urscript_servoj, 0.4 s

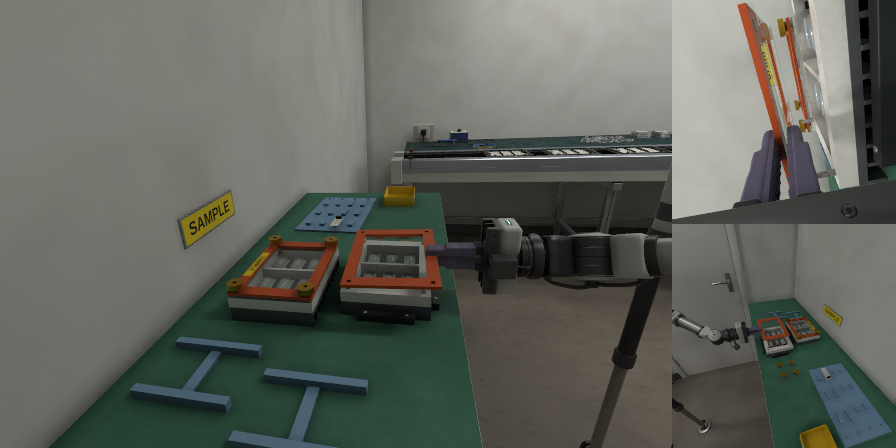R joints -92 75 130 129 61 -40 -29, 715 65 83, 98 -21 -2, -2 0 -100, 8. Torso joints 678. Base. Camera 868 574 346, 0 -93 -36, -100 2 -6
servoj([-1.6053, 1.3132, 2.2668, 2.2442, 1.0578, -0.7030, -0.5134])
rq_move(236)
set_torso([0.678])
set_base([0.000, 0.000, 0.0000])

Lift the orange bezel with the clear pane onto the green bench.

servoj([-1.7642, 1.3599, 2.2628, 2.2174, 1.0828, -0.7238, -0.5938])
rq_move(255)
set_base([0.000, 0.000, -0.0002])
